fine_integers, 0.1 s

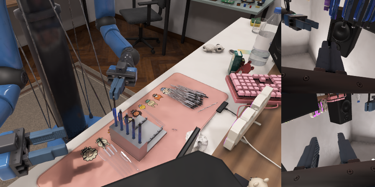R 465 -297 986, 50 87 0, -87 50 1, 40. L 416 -83 964, 51 -86 0, 86 51 0, 4. Base. Camera 792 -404 1375, -50 58 -64, 76 65 1
46495,-29722,98578,-8108,14154,8181,4002,41563,-8278,96406,8097,14106,-8114,405,0,0,0

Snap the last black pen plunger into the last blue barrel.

46495,-29720,98581,-8109,14152,8181,4002,41501,-8259,96327,8095,14116,-8113,0,6,5,0
